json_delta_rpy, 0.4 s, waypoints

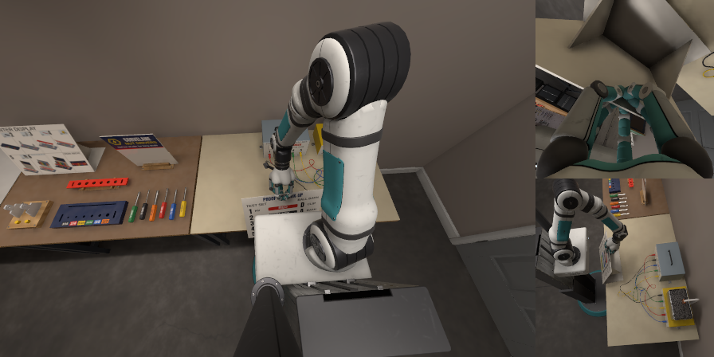R 286 100 1059, -50 -2 -87, -23 -96 15, 5, tips 0 -11 145, 7 -3 143, 7 7 144, -7 9 145, -11 -3 145. Base. Camera 5 184 1792, 45 -3 -89, -7 -100 0

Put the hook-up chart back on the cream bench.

{"arm": {"position": {"x": -2.3, "y": 0.1, "z": 6.0}, "rotation": {"roll": -0.5, "pitch": 0.3, "yaw": 0.0}, "grip": 0.05, "thumb": {"thumb_x": 0.0, "thumb_y": 17.6, "thumb_z": -11.9}, "index": {"index_x": -20.0, "index_y": 7.9, "index_z": -15.7}, "middle": {"middle_x": -15.5, "middle_y": -18.5, "middle_z": -17.8}, "ring": {"ring_x": 15.4, "ring_y": -20.8, "ring_z": -18.7}, "little": {"little_x": 24.4, "little_y": 6.6, "little_z": -17.9}}, "base": {"forward": 0.5, "left": 0.0, "turn_left": 0.0}}
